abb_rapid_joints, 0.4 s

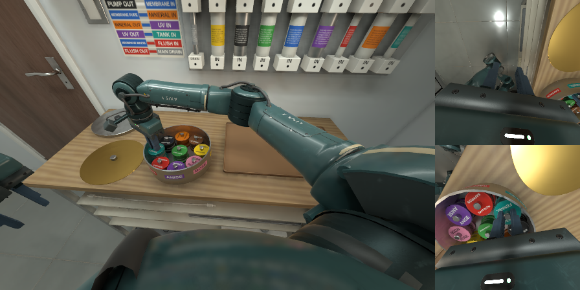R joints 85 6 -82 65 -98 95 120, 533 3 892, 0 0 -100, 88 48 0, 14. L joints 129 60 -125 120 -74 81 -82, 383 265 949, -1 0 -100, 71 -70 0, 36. Torso joints 326. Base. Head -26 44. Camera 103 -36 1258, 64 -31 -70, -44 -90 0
T_ROB_R: MoveAbsJ [85.2,5.9,-82.0,65.1,-97.6,94.7,120.0], vmax, fine, tool0;
T_ROB_R: g_MoveTo 13.6;
T_ROB_L: MoveAbsJ [129.0,60.3,-125.1,119.8,-73.6,81.1,-82.3], vmax, fine, tool0;
T_ROB_L: g_MoveTo 35.6;
Set_torso [326.1];
Set_base [0.0,0.0,0.0];
Set_head [-26.1,44.2];

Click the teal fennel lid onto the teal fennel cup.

T_ROB_R: MoveAbsJ [82.6,5.9,-83.5,64.4,-99.3,91.9,119.5], vmax, fine, tool0;
T_ROB_R: g_MoveTo 23.6;
T_ROB_L: MoveAbsJ [128.8,60.0,-125.1,119.4,-73.5,81.0,-82.5], vmax, fine, tool0;
Set_base [-0.1,0.0,0.0];
